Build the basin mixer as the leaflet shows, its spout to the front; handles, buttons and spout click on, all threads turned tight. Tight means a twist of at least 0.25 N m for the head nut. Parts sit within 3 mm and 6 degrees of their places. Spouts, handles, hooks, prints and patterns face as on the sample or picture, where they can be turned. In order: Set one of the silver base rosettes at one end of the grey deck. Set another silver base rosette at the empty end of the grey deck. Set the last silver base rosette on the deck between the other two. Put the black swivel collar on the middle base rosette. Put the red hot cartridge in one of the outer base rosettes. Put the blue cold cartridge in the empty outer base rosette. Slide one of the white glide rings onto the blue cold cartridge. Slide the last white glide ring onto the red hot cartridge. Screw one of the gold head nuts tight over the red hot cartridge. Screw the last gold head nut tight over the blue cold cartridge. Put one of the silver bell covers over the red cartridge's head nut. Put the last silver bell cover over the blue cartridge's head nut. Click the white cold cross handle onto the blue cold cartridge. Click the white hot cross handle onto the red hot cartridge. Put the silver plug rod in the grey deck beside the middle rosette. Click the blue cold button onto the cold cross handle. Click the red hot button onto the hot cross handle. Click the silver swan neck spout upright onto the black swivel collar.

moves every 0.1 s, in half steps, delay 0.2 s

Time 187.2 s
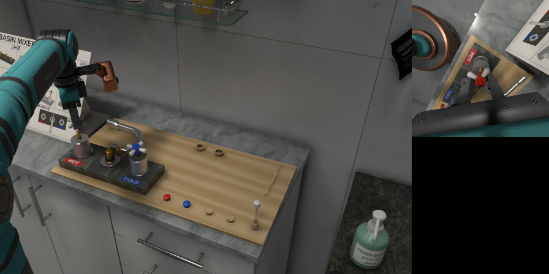C535 R407655489500600500465500594033

hold
R500500498
R500508498500502500500
R500516498
R500522498
R500522498
R500522498
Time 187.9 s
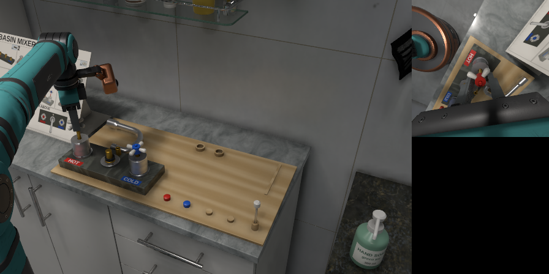C535 R407657489500600500465500594033

R500522498
R500524498
R500526498
R500526498
R498530498
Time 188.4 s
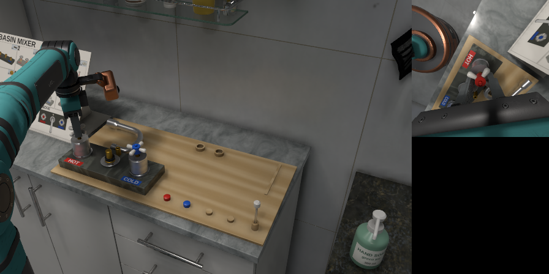C535 R407662489500600500465500594033

R498532498
hold
hold
R498524498
R498514498
R498504498
